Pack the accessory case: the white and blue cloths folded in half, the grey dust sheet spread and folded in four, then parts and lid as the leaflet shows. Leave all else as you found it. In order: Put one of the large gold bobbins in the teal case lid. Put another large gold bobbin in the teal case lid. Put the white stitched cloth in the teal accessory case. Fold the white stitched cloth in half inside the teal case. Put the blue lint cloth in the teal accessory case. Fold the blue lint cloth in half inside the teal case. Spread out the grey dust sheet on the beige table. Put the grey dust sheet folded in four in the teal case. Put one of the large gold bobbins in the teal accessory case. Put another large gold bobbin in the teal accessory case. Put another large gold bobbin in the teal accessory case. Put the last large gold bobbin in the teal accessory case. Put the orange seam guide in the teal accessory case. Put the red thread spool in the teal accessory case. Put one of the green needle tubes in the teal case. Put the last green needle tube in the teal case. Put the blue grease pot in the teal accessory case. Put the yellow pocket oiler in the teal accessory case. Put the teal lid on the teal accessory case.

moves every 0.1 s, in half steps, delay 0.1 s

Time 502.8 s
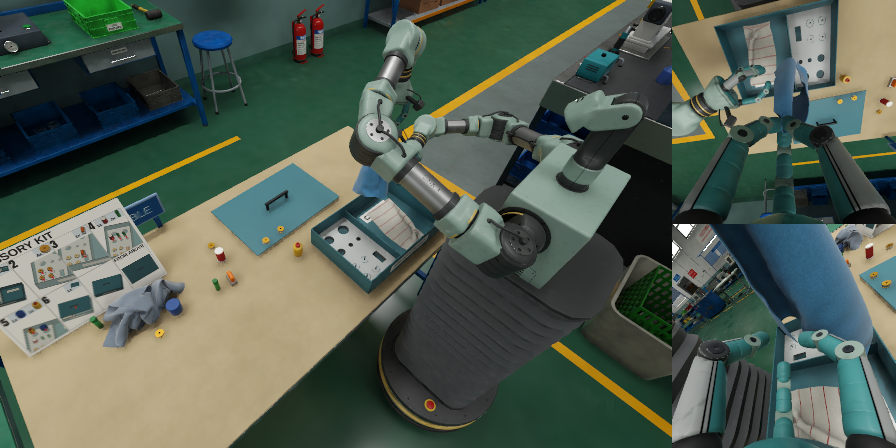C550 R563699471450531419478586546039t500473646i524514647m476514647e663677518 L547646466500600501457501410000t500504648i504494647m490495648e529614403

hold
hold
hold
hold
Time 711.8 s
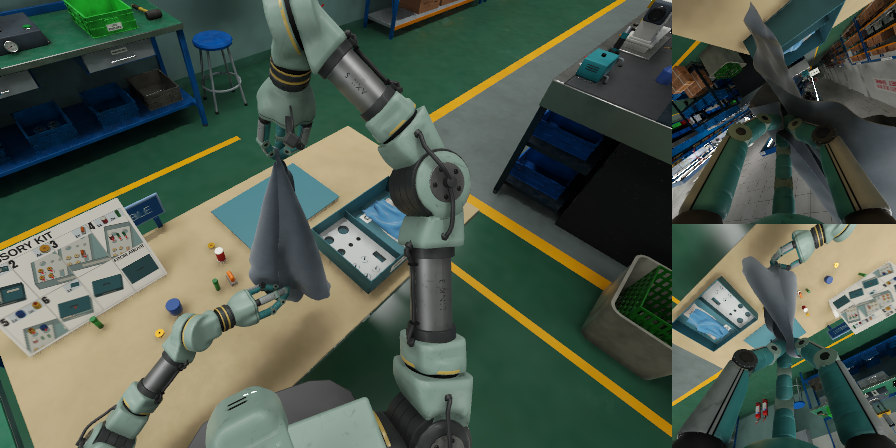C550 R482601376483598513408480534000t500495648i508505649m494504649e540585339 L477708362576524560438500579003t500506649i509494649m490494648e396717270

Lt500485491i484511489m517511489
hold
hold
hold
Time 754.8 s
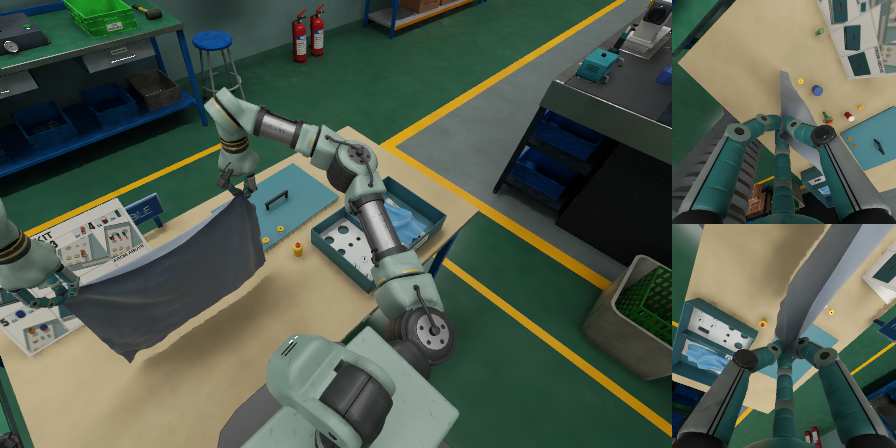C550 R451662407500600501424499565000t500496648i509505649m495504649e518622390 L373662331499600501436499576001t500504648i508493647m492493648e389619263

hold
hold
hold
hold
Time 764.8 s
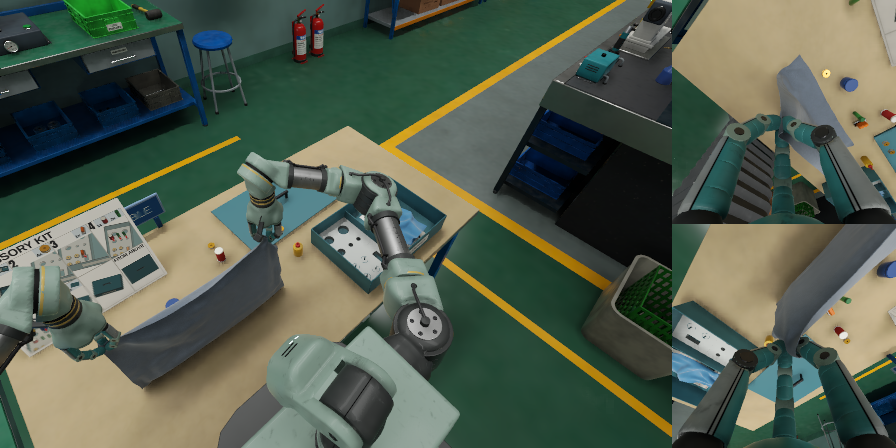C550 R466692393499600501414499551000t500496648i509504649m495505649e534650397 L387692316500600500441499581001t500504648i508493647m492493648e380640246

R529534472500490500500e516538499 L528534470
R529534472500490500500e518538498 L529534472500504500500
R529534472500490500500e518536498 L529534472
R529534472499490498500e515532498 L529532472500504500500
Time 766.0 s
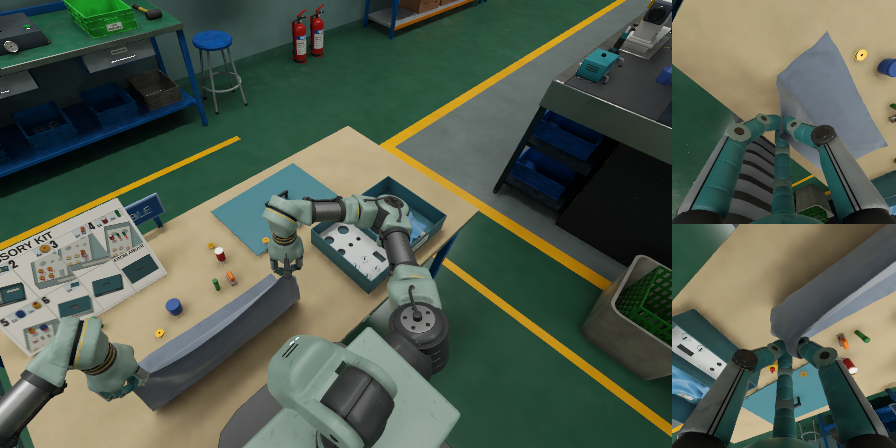C550 R479710380499600501407499536000t500496648i509504649m495505649e546668396 L401709302499600501446499584001t500504648i508493647m492493648e379653235

R511508491 L510508489
R506502494 L506504494
hold
hold
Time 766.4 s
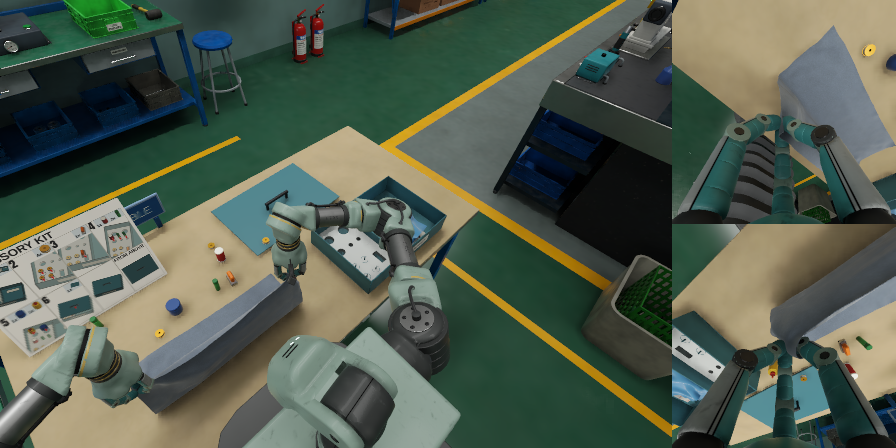C550 R481712378499600501406499533000t500496648i509504649m495505649e547669396 L402712300499600500447499585001t500504648i508493647m492493648e379655234

R502498499
hold
hold
hold
hold
R502498499
hold
hold
hold
R502498499
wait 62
R500496500 L500498500 B499500500
R498496501 L498498501 B498500500
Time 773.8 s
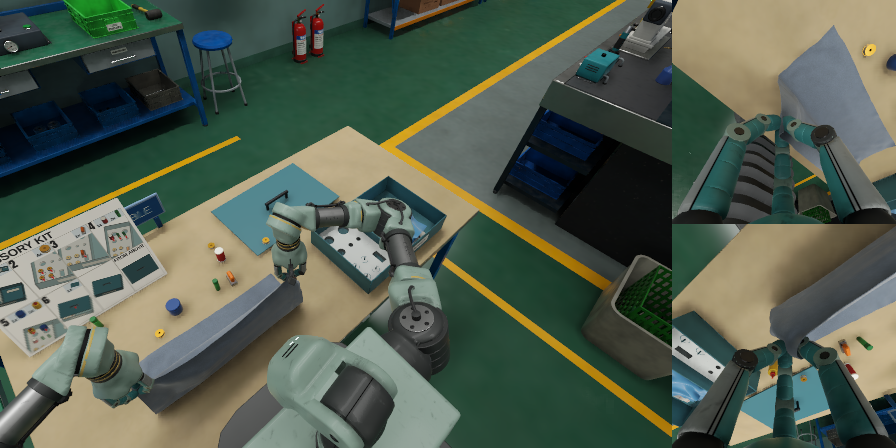C550 R481712378499600501406499534000t500496648i509504649m495505649e547669396 L402712300499600500447499585001t500504648i508493647m492493648e379655234

R496496505 L498496504 B497500500
R494498506 L496496505 B495500500
R491498508 L493496507 B494500500
R489498509 L489498509 B492500500
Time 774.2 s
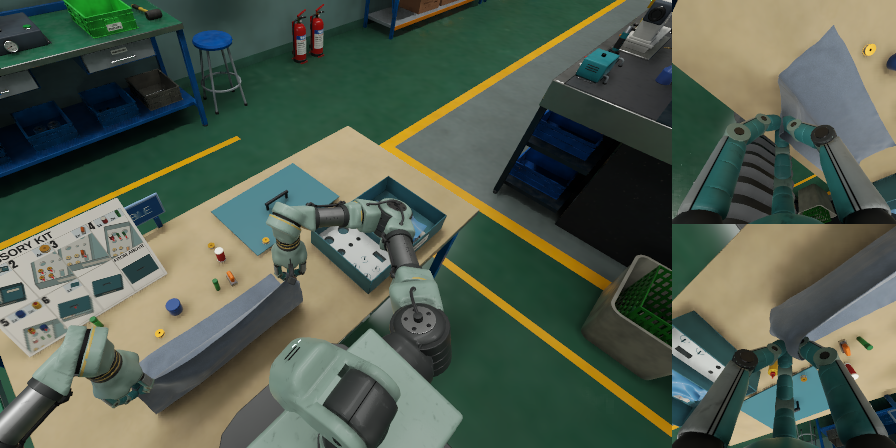C550 R481712378499600501406499533000t500496648i509504649m495505649e548669395 L403712300500600500447499585001t500504648i508493647m492493648e380655234

R489496512 L486498511 B491500500
R485498514 L485498514 B490500500
R484496515 L484496515 B490500500
R480498517 L481498519 B488500500
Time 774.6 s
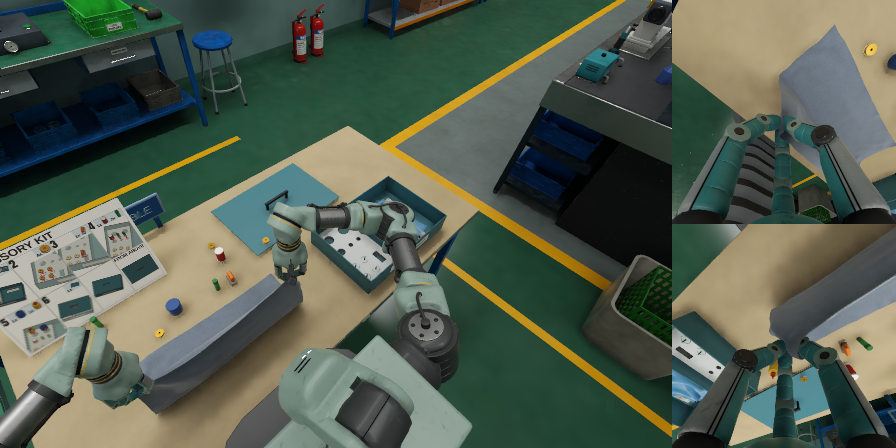C550 R481712378499600501406499534000t500496648i509504649m495505649e549669392 L403712300500600500447499585001t500504648i508493647m492493648e382654232

R480498520 L480498520 B487500500
R480498520 L480498520 B486500500
R478496521 L478496521 B485500500
R476496522 L476498522 B484500499
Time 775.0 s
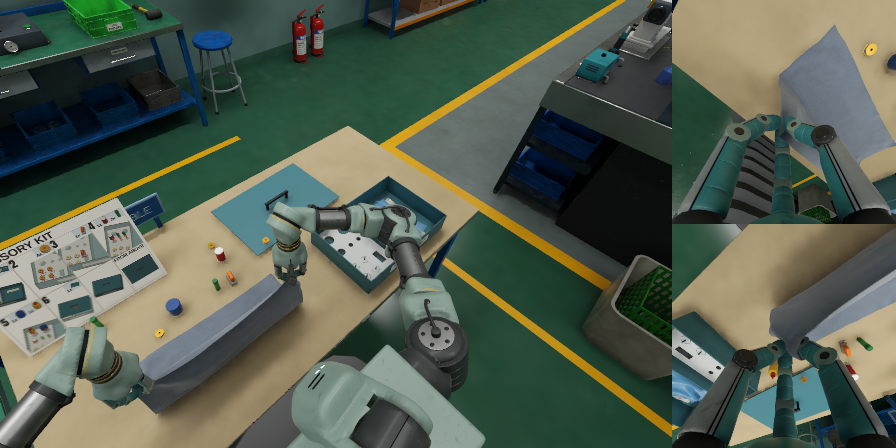C550 R481712378500600501406499533000t500496648i509504649m495505649e549668389 L403712300500600500447499585001t500504648i508493647m492493648e386654231

R475496523 L476496525 B484500499
R473498524 L474496526 B484499500
R471498528 L472496527 B483499500
R471498528 L471498528 B482500500
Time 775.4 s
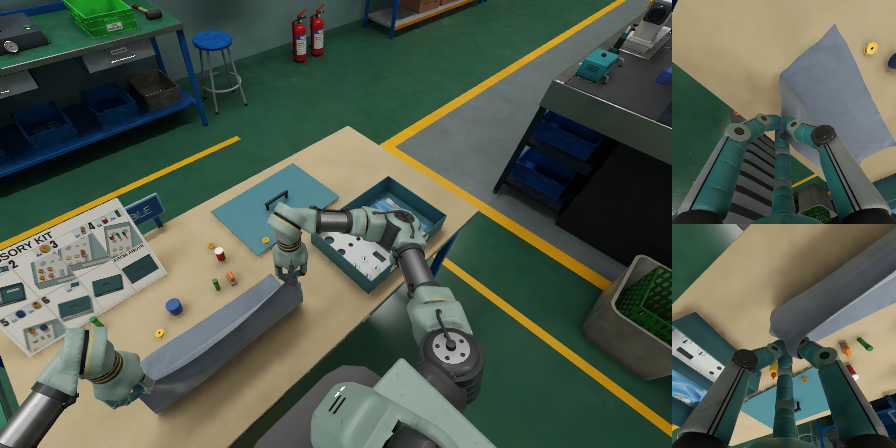C550 R481712377499600501406499534000t500496648i509504649m495505649e551667384 L403712300500600500447500585001t500504648i508493647m492493648e391653230

R472496527 L471498528 B482500500
R471496525 L470496527 B482500500
R471496528 L470498527 B482500500
R469498529 L471498528 B482500499
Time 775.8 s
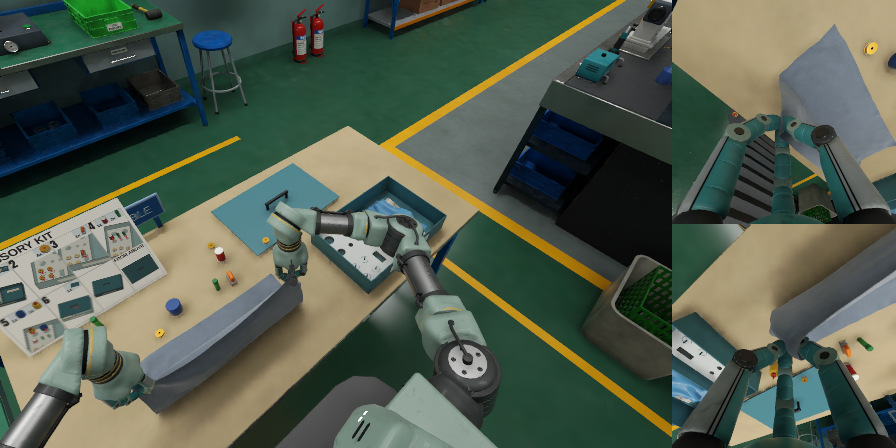C550 R482712377500600501406499534000t500496648i509504649m495505649e551666379 L403712300500600500447500585001t500504648i508493647m492493648e397653229

R471498528 L471498528 B482500500
R471498528 L472496527 B482500500
R472498527 L472496527 B482500500
R474496526 L473496524 B483500499
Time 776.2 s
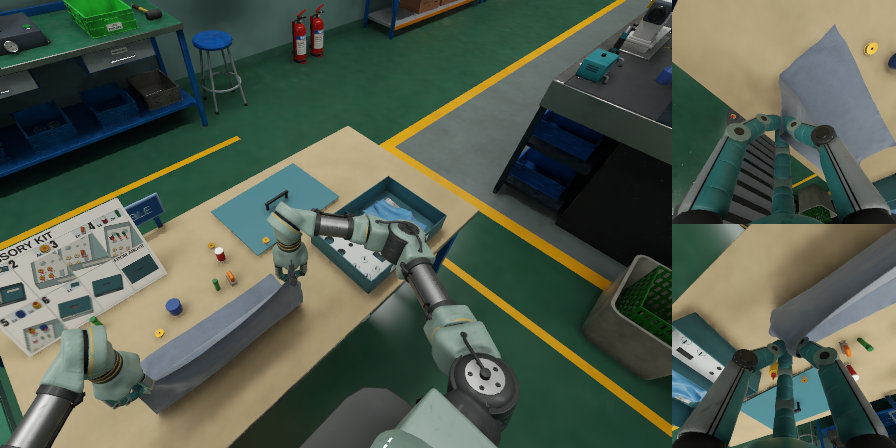C550 R482712377500600501406499534000t500496648i509504649m495505649e552665373 L403712300500600500447500585001t500504648i508493647m492493648e403652229

R473496524 L474496526 B484500499
R474496526 L474498526 B484500500
R475498523 L476498525 B484499500
R476498522 L476498522 B485499500
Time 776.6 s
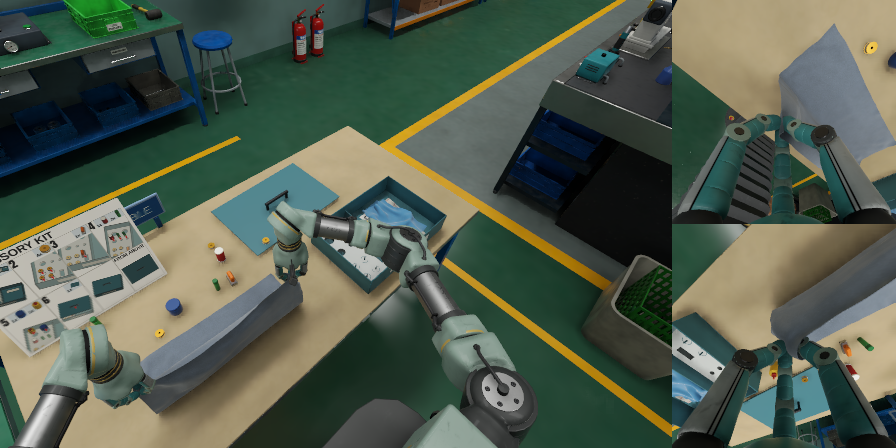C550 R482712378500600501406499534000t500496648i509504649m495505649e551663367 L403712300500600500447500585001t500504648i508493647m492493648e409651229

R480496520 L480496520 B487500500
R481496519 L481496519 B488500500
R480496517 L480498517 B488500500
R481498515 L481498515 B489500500
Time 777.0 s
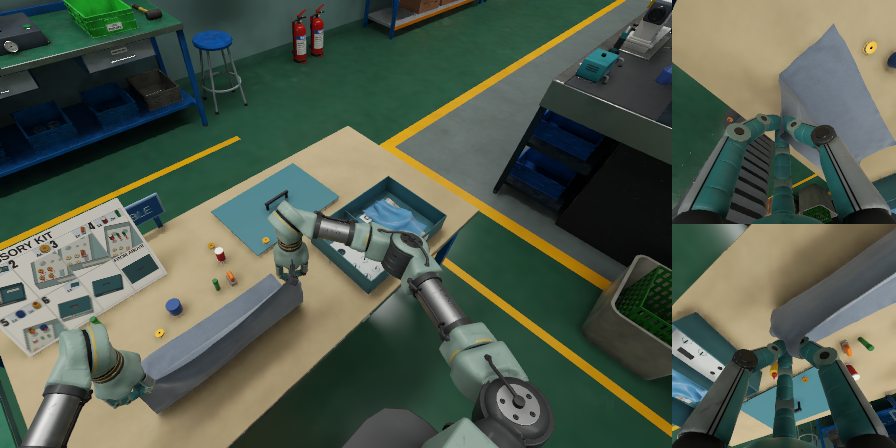C550 R482712378500600501406499534000t500496648i509504649m495505649e551662362 L403712300500600500447499585001t500504648i508493647m492493648e414651230

R485498514 L487498513 B491500500
R489498512 L489496512 B492500500
R490498511 L490498511 B493500500
R493498507 L491498508 B494500500
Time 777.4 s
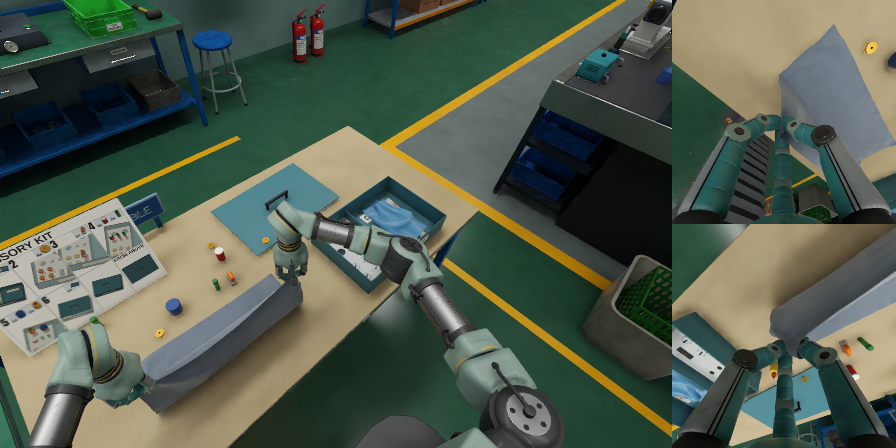C550 R482712378499600501406499534000t500496648i509504649m495505649e550661358 L403712300500600500447500585001t500504648i508493647m492493648e418650230

R494496506 L493498504 B496500500
B497500500
R498496501 L498496501
hold
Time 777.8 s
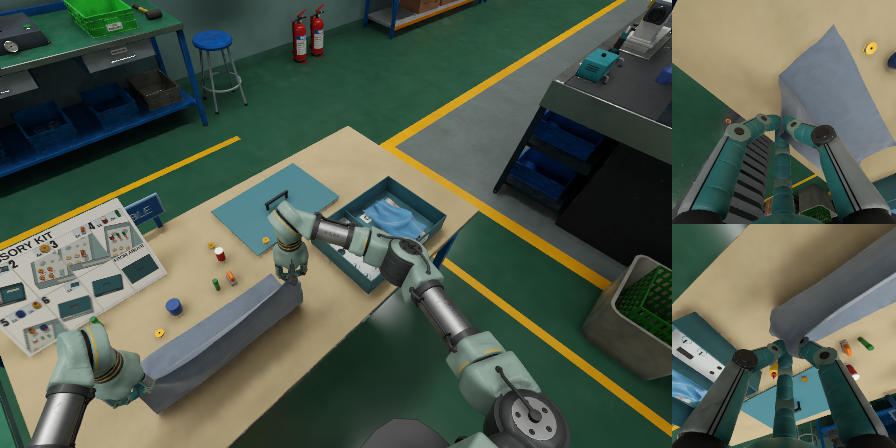C550 R482712378499600501406499534000t500496648i509504649m495505649e550661356 L403712300500600500447499585001t500504648i508493647m492493648e420650231

hold
hold
hold
hold
hold
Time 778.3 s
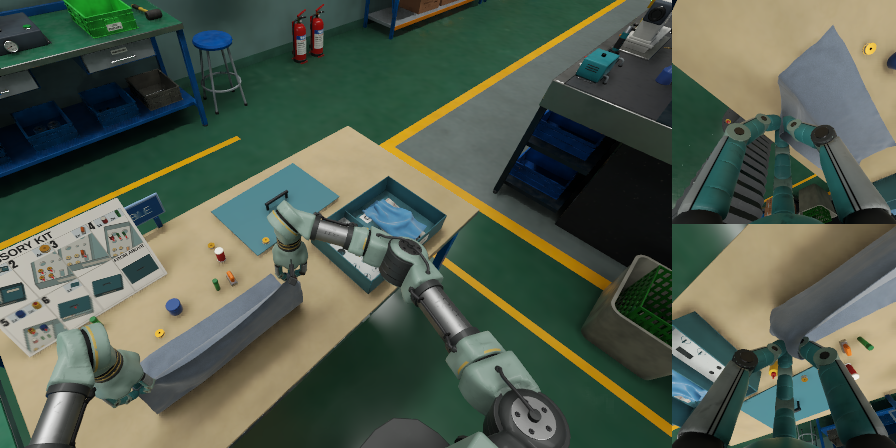C550 R481712378499600501406499534000t500496648i509504649m495505649e549661356 L403712300499600500447499585001t500504648i508493647m492493648e420650231

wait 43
L503498498
R502498496
R506502494 L506502494
R511508491 L510506489
R516514485 L515514483500502500500
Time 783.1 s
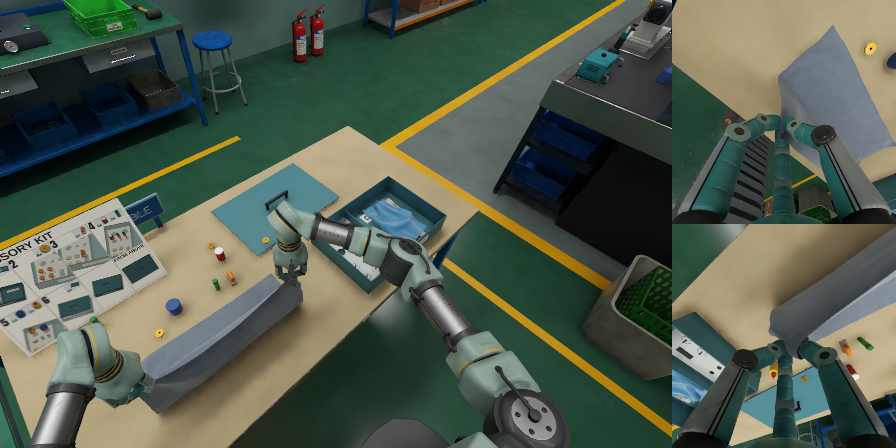C550 R482712378499600501406499534000t500496648i509504649m495505649e550661356 L403712300499600500447499585001t500504648i508493647m492493648e420650231

R520522480 L520522480
R525528477 L525528477500504500500
R526532474 L528532473
R528532473 L529532472500504500500
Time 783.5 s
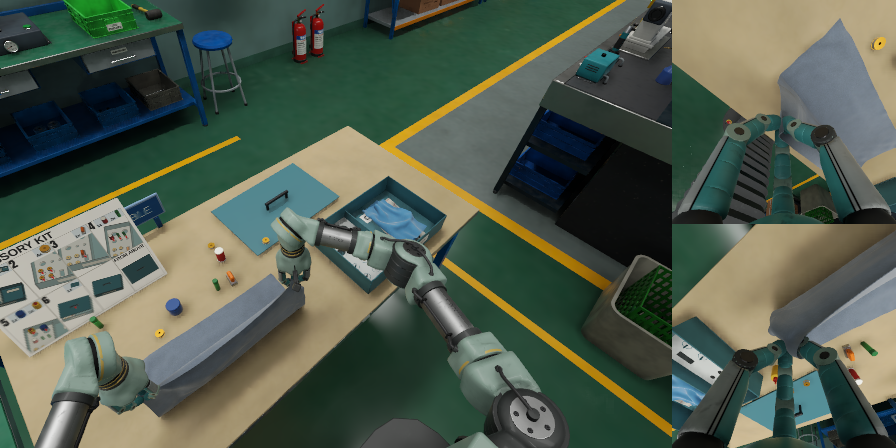C550 R484716375499600501406499534000t500496648i509504649m495505649e553664357 L406716298499600500448499585001t500504648i508493647m492493648e419653227

R529532472 L529534472
R529534472 L528534473500504500500
R529534472 L529534472500504500500
R529534472 L529534472500504500500
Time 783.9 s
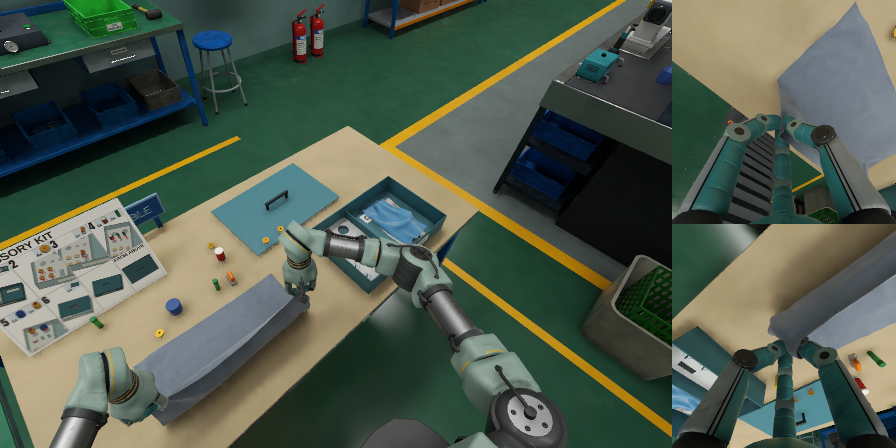C550 R488722371499600501406499534000t500496648i509504649m495505649e559669357 L410722293499600500450499586001t500504648i508493647m492493648e418657222

R528532473 L529532472500504500500
R528532473500498500500 L528532473501504502500
R528532473501496502500 L527532471504504502500
R528532473501496502500 L528532473
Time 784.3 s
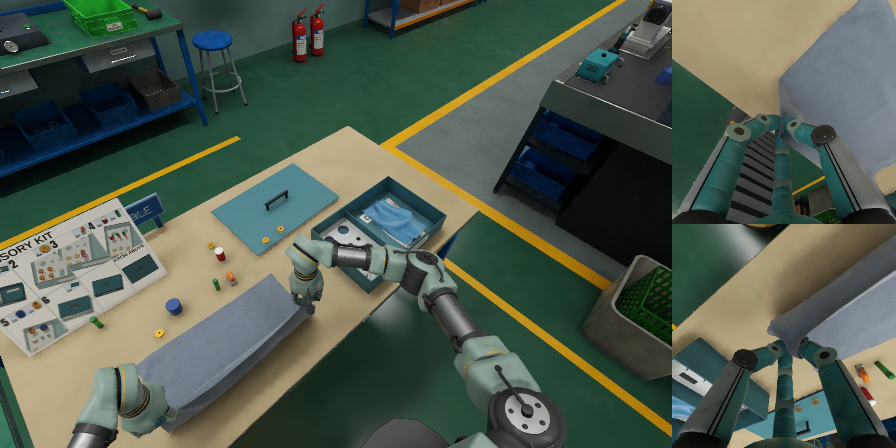C550 R493728366499600501406499534000t500496648i509504649m495505649e564674357 L414728289499600501452499588001t500504648i508493647m492493648e417660218

R529532475501496502500 L528532473504502502500
R526532474501496502500 L528530473503504505500
R526532474501496502500 L526532474503504505500
R526532474501494502500 L528532473503504505500
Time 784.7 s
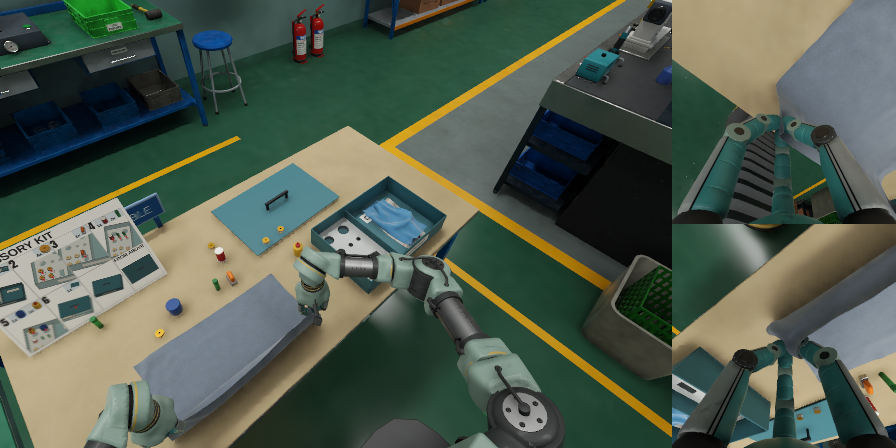C550 R497734362498600502405498531000t500496648i509504649m495505649e569678357 L419733284497600503453496588001t500504648i508493647m492493648e417664213

R526532474 L526532474505504504500
R526532474501494502500 L528530473505504504500
R527530476503496501500 L526530474505504504500
R525530477504494502500 L526530474505502504500
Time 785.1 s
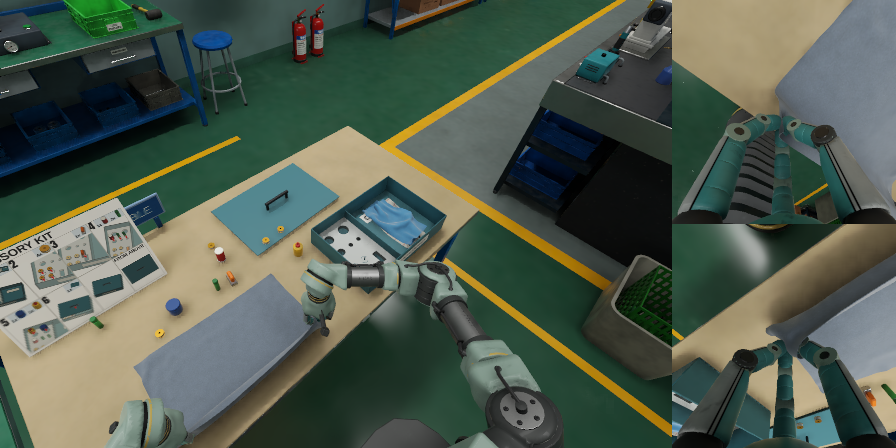C550 R501740358497600503404497529000t500496648i509504649m495505649e573683356 L423739280495600505456493589001t500504648i508493647m492493648e417668208

R525530477 L524530475506502506500
R524530478502494503500 L523528476506502506500
R524528478502494503500 L524528478504502507500
R524528478502494503500 L524528478504502507500
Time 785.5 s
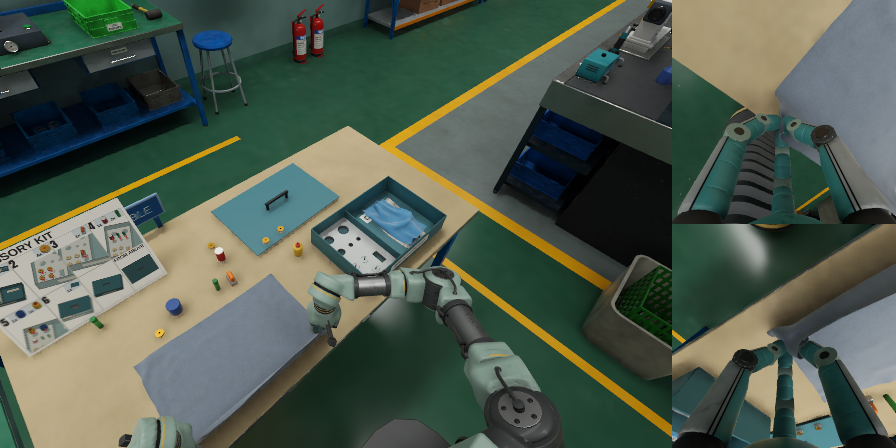C550 R505745354496600504403495526000t500496648i509504649m495505649e578686354 L426745276492599509457489590001t500504648i508493647m492493648e417672203

R524528478503494501500 L524528478504502507500
R521528477503494501500 L523528476506502506500
R521528477503494501500 L524528478506504506500
R522526479502494503500 L521528477506504506500
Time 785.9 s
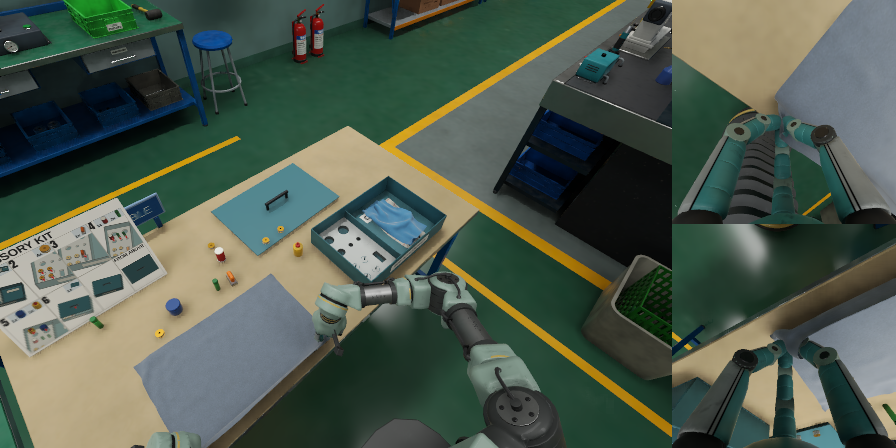C550 R508750350495600506403494522000t500496648i509504649m495505649e582690353 L430750273488599511459485590001t500504648i508493647m492493648e418675200

R520526480502494503500 L522528479506502506500
R521524482504494502500 L520524480507500507500
R519522481504494502500 L519522481507500507500
R518520484504492502500 L517520482506500506500
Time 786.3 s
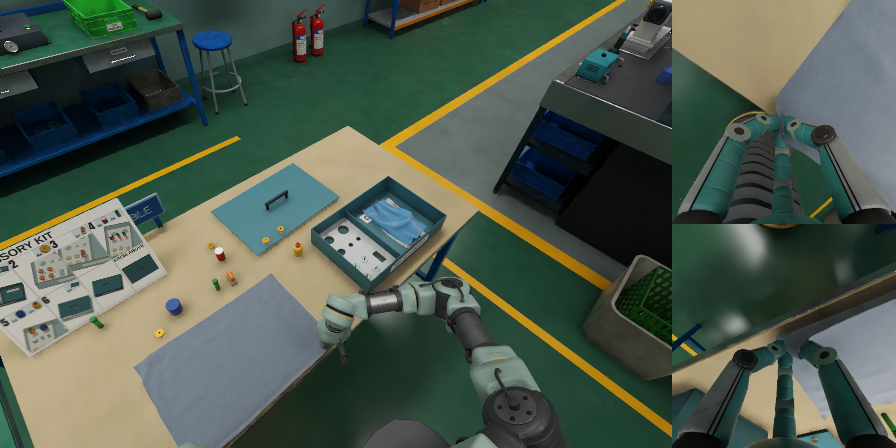C550 R511755347493600507402492519000t500496648i509504649m495505649e585692351 L433755269485598515460480590001t500504648i508493647m492493648e419679196

R515518483504492502500 L517520482506500506500
R515516486504492502500 L516518485506500506500e505510492
R515516486504494502500 L517516486507500507500e498494501
R516516485502494503500 L517514489507502507500e486466523
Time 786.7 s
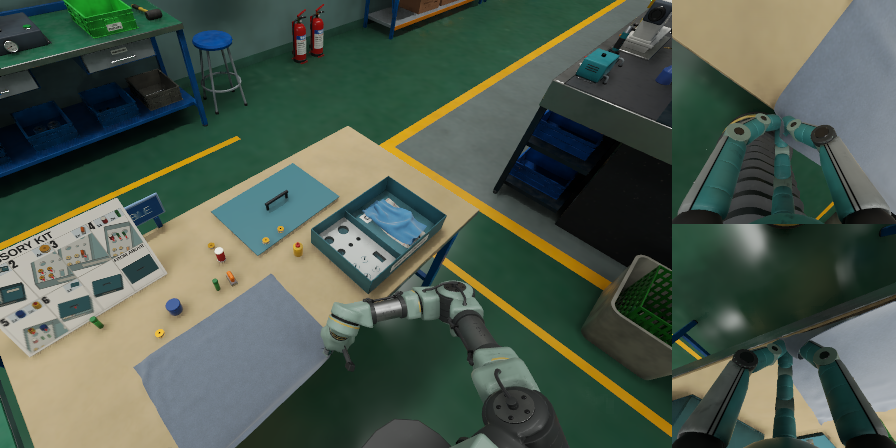C550 R514759345492599509401491514000t500496648i509504649m495505649e588694350 L436758267482597519461476589001t500504648i508493647m492493648e420682193

R513514487502494503500 L514514489506502506500e476438541
R512512490504494502500 L512512490e473420562
R509508492 L508506490502500503500e478422566
L505502492e485438555
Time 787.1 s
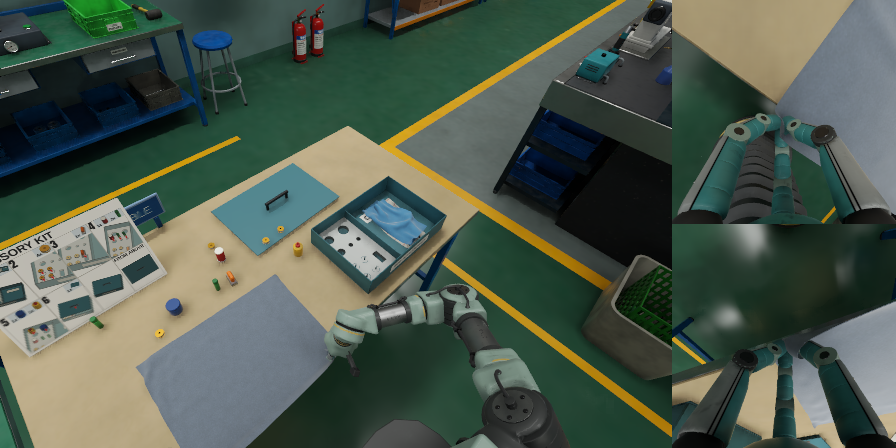C550 R516762343490599510401489511000t500496648i509504649m495505649e591696349 L438761265479595523463471588001t500504648i508493647m492493648e418674198

Le493462538
hold
hold
R502498499 L501498497
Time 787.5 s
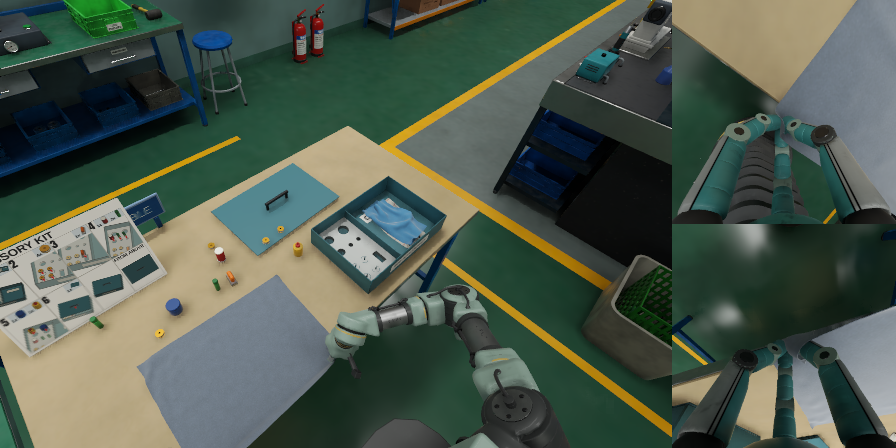C550 R516762342490599511401489510000t500496648i509504649m495505649e591696348 L438762264478595523463470588001t500504648i508493647m492493648e416665205

hold
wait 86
R500496500 L501496497
R498494501 L498494501499498498500
R496490505 L496490505498498497500
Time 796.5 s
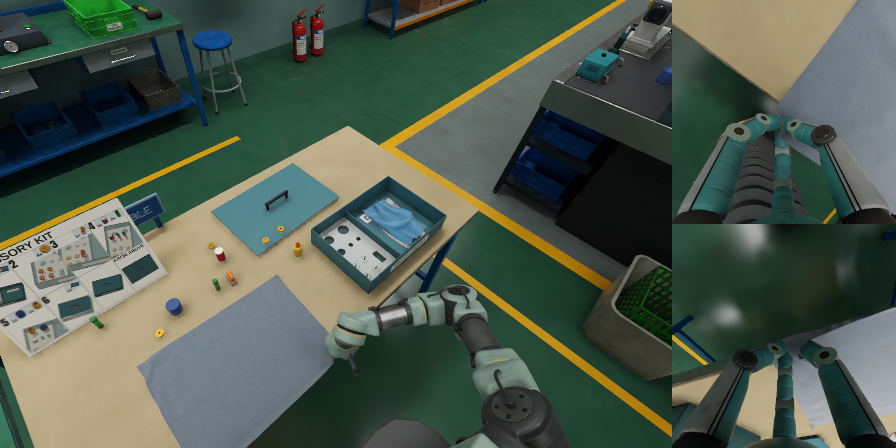C550 R516762342490599511401489510000t500496648i509504649m495505649e591696348 L438762264478595523463470588001t500504648i508493647m492493648e416665205

R491484508497502499500 L489484512497496495500
R485478514496502498500 L485478517496494493500
R483474518495504496500e474480514 L480474520495494492500
R480472520495504496500 L479470523495492492500
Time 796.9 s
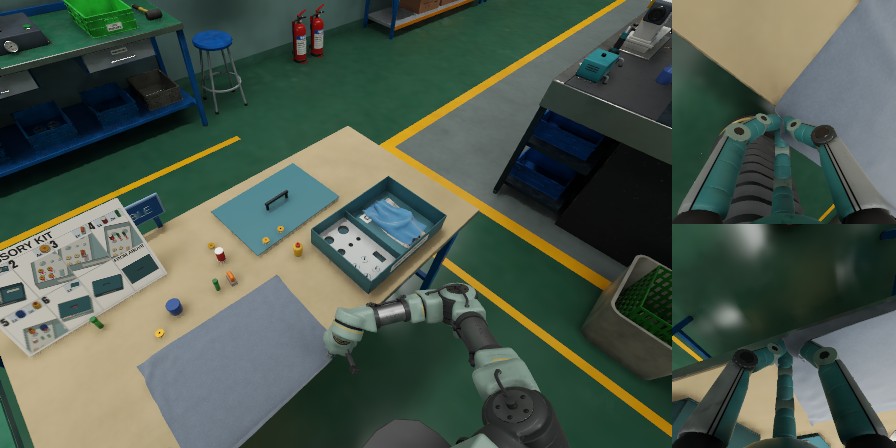C550 R515760344491599510401490511000t500496648i509504649m495505649e590695349 L436760266480596520460473588001t500504648i508493647m492493648e416663206

R481470522495504496500 L477468524495492492500
R479468523495504496500 L478466526494492490500
R477464524495504496500 L475464528494492490500
R476462525495506496500 L473464529492492491500
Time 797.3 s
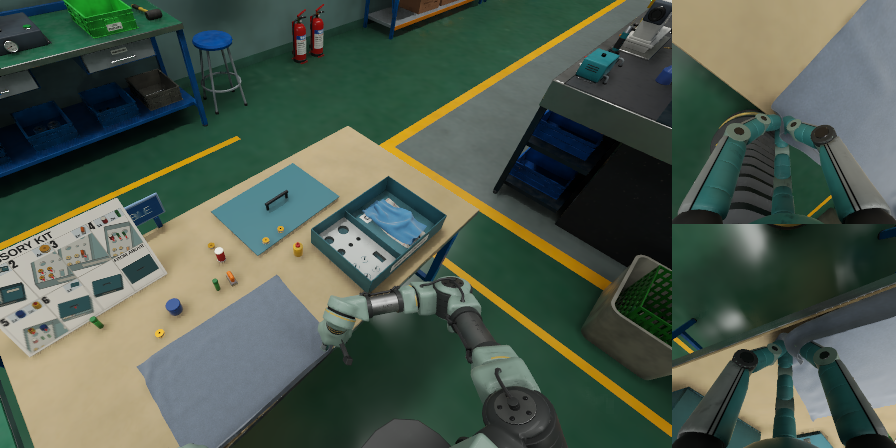C550 R511755348493600507401492513000t500496648i509504649m495505649e586692351 L432755270485598516455479587001t500504648i508493647m492493648e415659208

R474460526495506496500 L472462530492492491500
R474460526495508496500 L472462530492492491500
R473460529497508495500 L472460530493492493500
R474460526497508495500 L472460530493492493500
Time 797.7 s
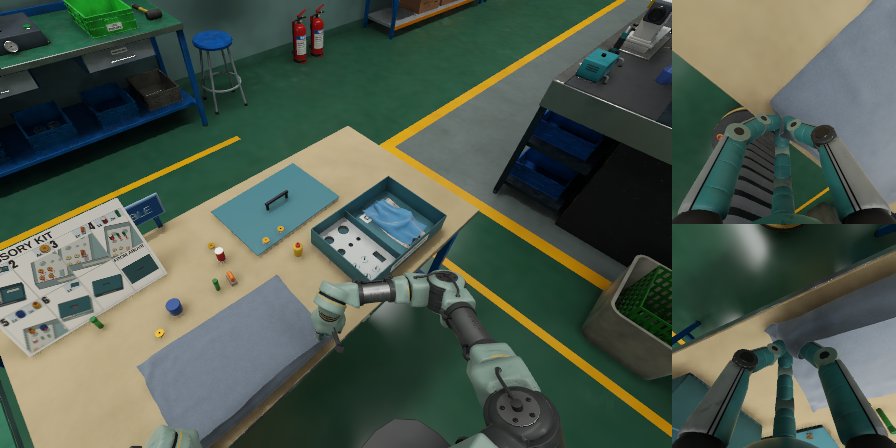C550 R507749353496600504402495517000t500496648i509504649m495505649e580688353 L427749276489599511450485585001t500504648i508493647m492493648e415654212

R472460527497506495500 L472460530495492492500e504472533
R474462526495506496500 L472460530495490492500e505476535
R475464528496506498500 L472462530496490493500
R477466527497506499500 L473464529494490494500
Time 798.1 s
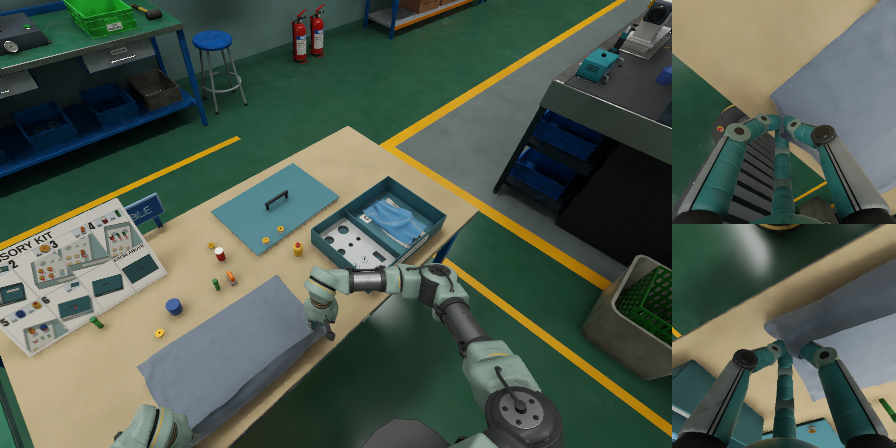C550 R502743357499600502402499521000t500496648i509504649m495505649e574684355 L423743281494600507445491583001t500504648i508493647m492493648e416650216

R477466527500506500500 L473466529495492496500
R476468525500506500500 L475468528497492495500
R475468523500506500500 L475468528498492497500
R477468524500506500500 L474468526498490497500
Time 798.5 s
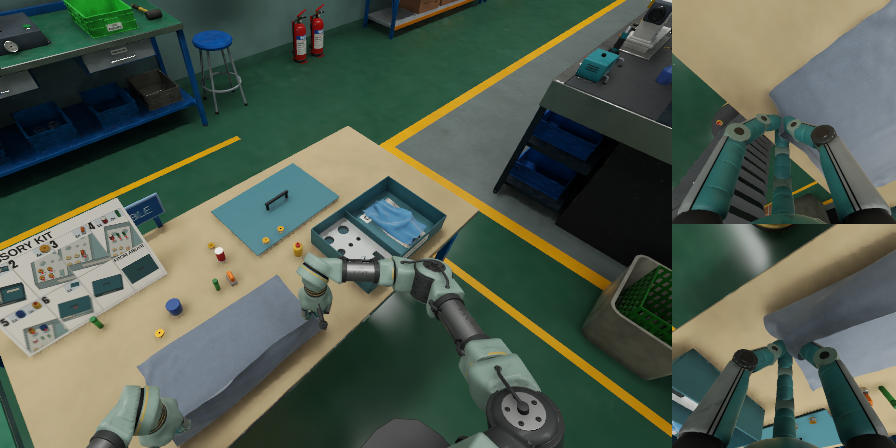C550 R498738362499600501403499525000t500496648i509504649m495505649e570680356 L418738286496600504440495580001t500504648i508493647m492493648e417647220

R476468525500506500500 L473468529498490497500
R476468525500506500500 L472470527498490497500
R476470525500506500500 L473472529496490498500
R477474524500506500500 L475474528496490498500
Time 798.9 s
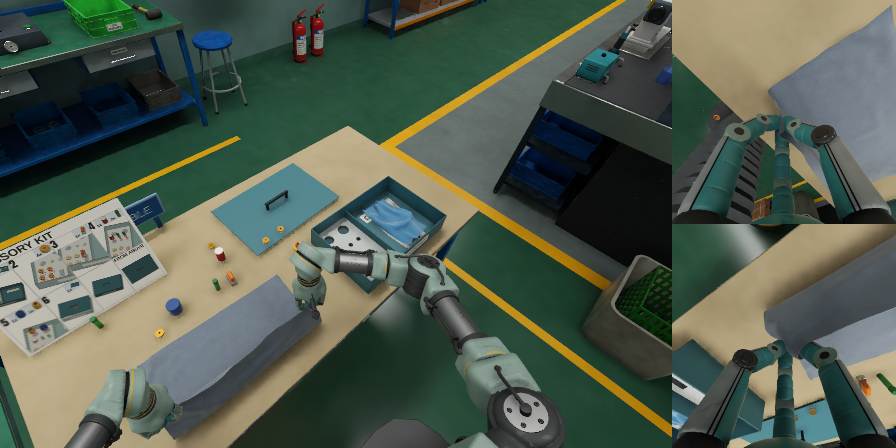C550 R494733367499600501404499528000t500496648i509504649m495505649e565676357 L414733291498600502436497577001t500504648i508493647m492493648e418645224

R476482525500506500500 L473480529496492498500
R476490525499506498500 L473488529498492497500
R475496528498506497500 L473498529498492497500
R474502526498506497500 L473504529496490498500
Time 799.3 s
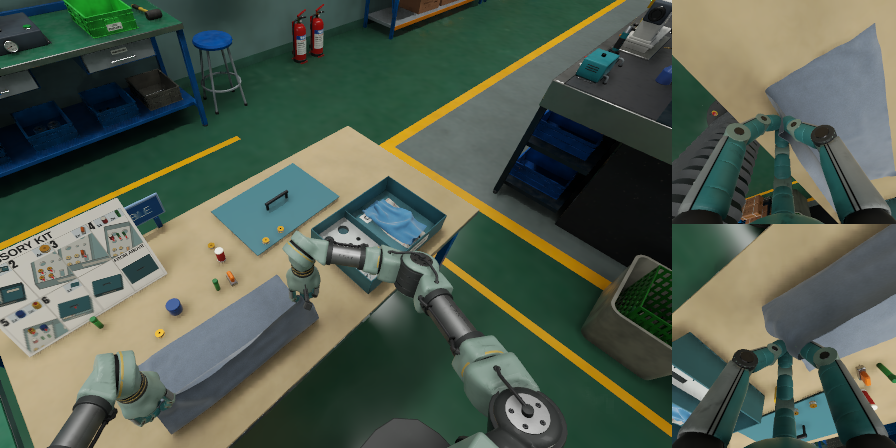C550 R490731371500600500405500531000t500496648i509504649m495505649e560674356 L409730296500600500432500573001t500505648i508493647m492493648e420645230

R474504526498506497500 L473506529496492498500t500485492
R474506526498506497500 L472506527495492496500
R474504526498506497500 L472506527496492498500
R477506524498506497500 L476504525496492498500
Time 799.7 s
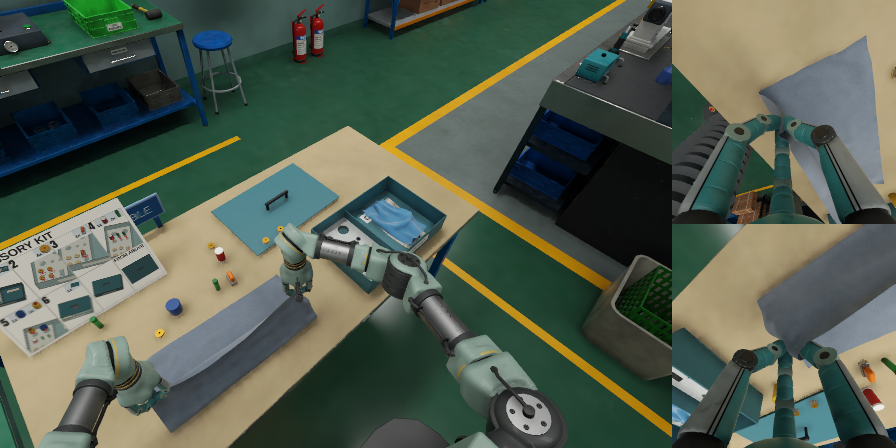C550 R485732376502600498406503535000t500496648i509504649m495505649e552672354 L404732302503600497429504570001t500505648i508493647m492493648e424648238

R483502518 L483504518497494499500
R489502512499502498500 L489502512499496498500
L496500505
R498498501 L500498500500498500500
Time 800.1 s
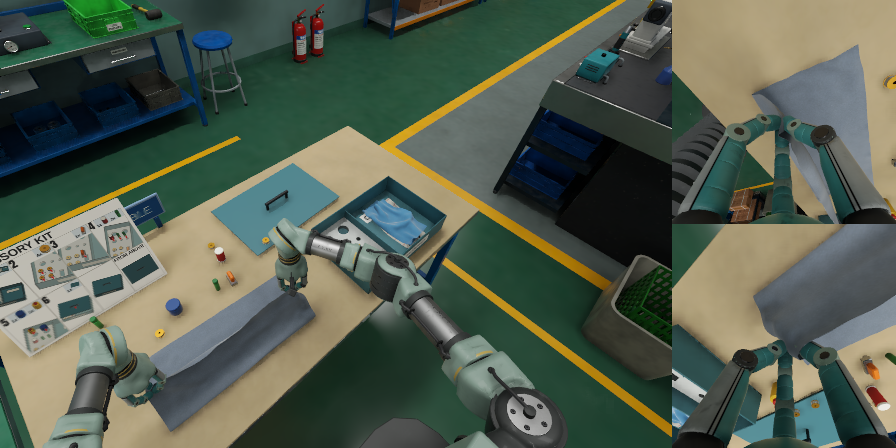C550 R482733380504600496407505537000t500496648i509504649m495505649e545670352 L401733305504600496426506567001t500505648i508493647m492493648e428652246

hold
L502496496
hold
hold
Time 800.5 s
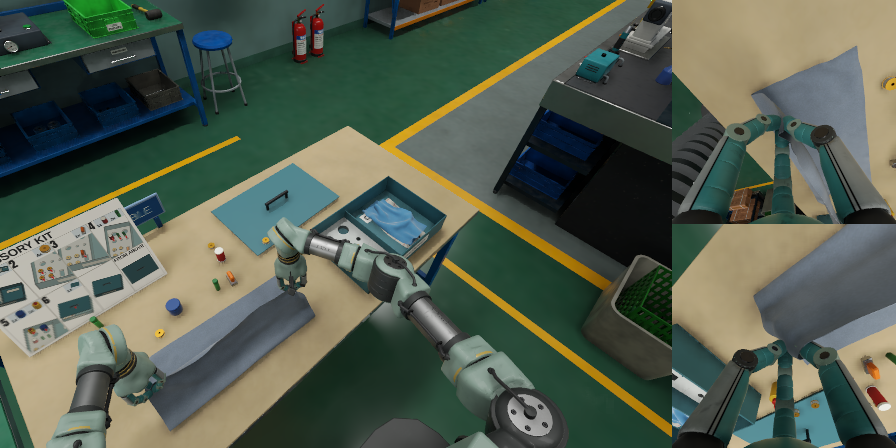C550 R482733380504600496407505537000t500496648i509504649m495505649e543670351 L400733306504600496426506567001t500505648i508493647m492493648e429653247

hold
hold
hold
R504496495 L506496494
hold
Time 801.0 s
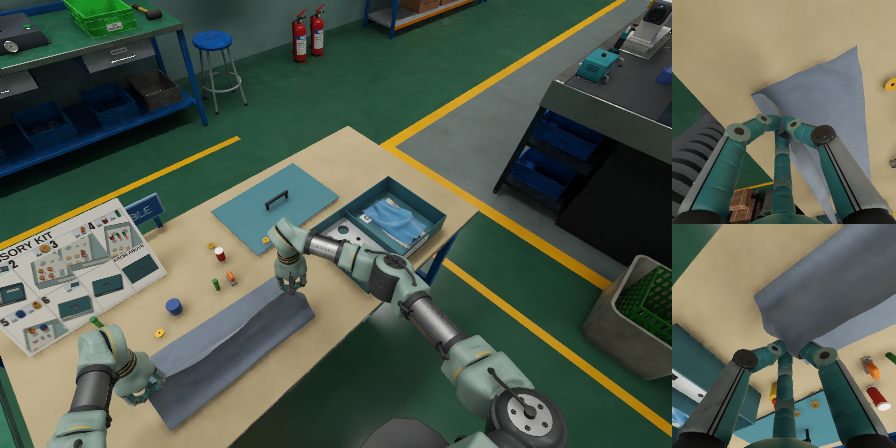C550 R482733380504600496407505537000t500496648i509504649m495505649e543670351 L400733306504600496426506567001t500505648i508493647m492493648e429653248

R504496495 L506496494
hold
hold
hold
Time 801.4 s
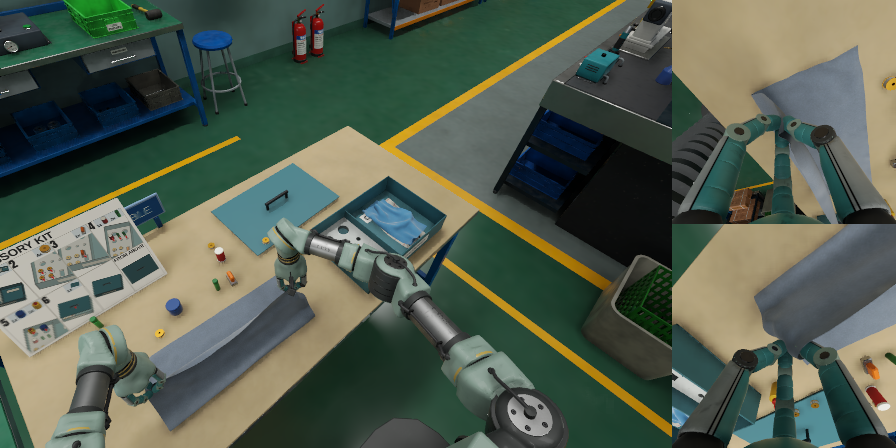C550 R482733380504600497407505537000t500496648i509504649m495505649e544670351 L401733306504600496426506567001t500505648i508493647m492493648e429653247

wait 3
R504496495 L506496494 B501500500
R507496493 L507496493 B502500500
R509498492 L508496490 B503500500
R511498491 L511498488 B505500500
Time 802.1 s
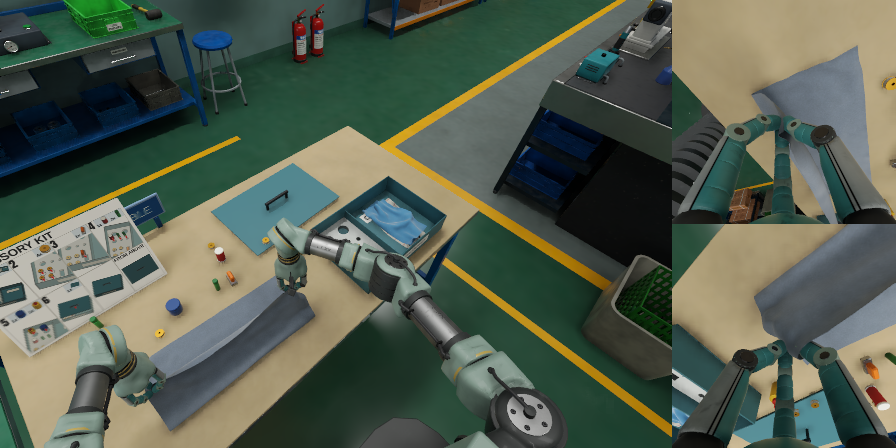C550 R482733380504600497407505537000t500496648i509504649m495505649e544670352 L401733305504600496426506567001t500505648i508493647m492493648e428652247

R511498488 L513498487 B506500500
R512498485 L515498486 B507500500
R515498483 L515498483 B508500500
R519496481 L520496480 B510500500
